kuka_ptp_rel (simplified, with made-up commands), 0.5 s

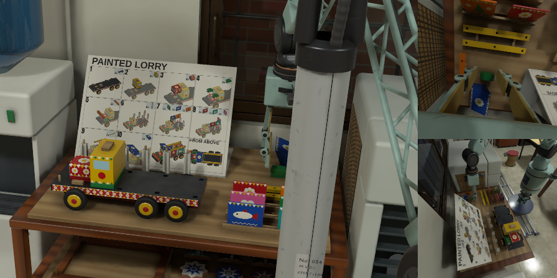R joints -16 46 91 -1 41 17, 869 239 77, 6 0 -100, 0 100 0, 62. Torso joints 153. Camera -606 243 756, 91 12 -40, 15 -99 4

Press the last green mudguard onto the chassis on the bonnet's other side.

PTP_REL {A1 -0.02, A2 0.61, A3 0.24, A4 -0.01, A5 -0.85, A6 0.05}
